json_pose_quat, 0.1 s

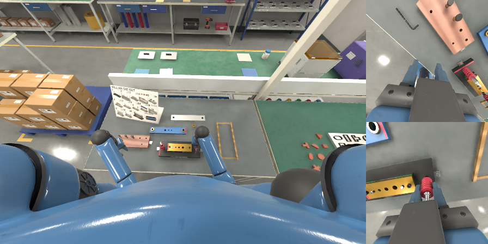R 377 -103 104, 0 0 -100, -3 -100 0, 31. L 317 381 179, 0 0 -100, 57 -82 0, 45. Base. Head 0 60. Camera 97 0 928, 50 0 -87, 0 -100 0
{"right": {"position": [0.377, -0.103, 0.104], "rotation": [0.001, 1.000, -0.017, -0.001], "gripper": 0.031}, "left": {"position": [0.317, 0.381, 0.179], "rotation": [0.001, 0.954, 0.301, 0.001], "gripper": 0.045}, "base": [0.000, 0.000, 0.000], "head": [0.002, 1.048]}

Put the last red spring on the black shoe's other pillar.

{"right": {"position": [0.377, -0.103, 0.085], "rotation": [0.000, 1.000, -0.017, 0.000], "gripper": 0.000}}
